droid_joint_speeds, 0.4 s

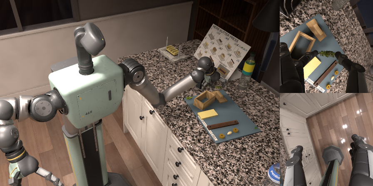R joints 40 114 -5 139 -75 26 -104, 380 -385 340, 43 8 -90, -38 -89 -26, 126, tips 0 -75 145, 23 74 147, 0 74 147, -23 74 147. L joints -1 29 64 113 28 -108 125, 240 773 178, 17 52 -83, 81 41 43, 45, tips 0 33 145, 23 -99 133, 0 -30 147, -23 -96 135. Torso joints 810. Base. Camera 978 -415 1187, -61 48 -63, 61 80 1

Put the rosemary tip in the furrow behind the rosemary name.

[-0.01, 0.00, 0.00, 0.00, 0.00, 0.00, 0.00, 0.00, 0.000, 0.000, 0.000, 0.000, 0.000, 0.000, 0.000, 0.000, 0.000, 0.000, 0.000, 0.000, -0.11, -0.13, 0.53, 0.22, 0.18, 0.04, 0.07, 0.76, 0.000, 0.000, 0.000, 0.000, 0.000, 0.000, 0.000, 0.000, 0.000, 0.000, 0.000, 0.000, 0.000, 0.000, 0.000, 0.000]
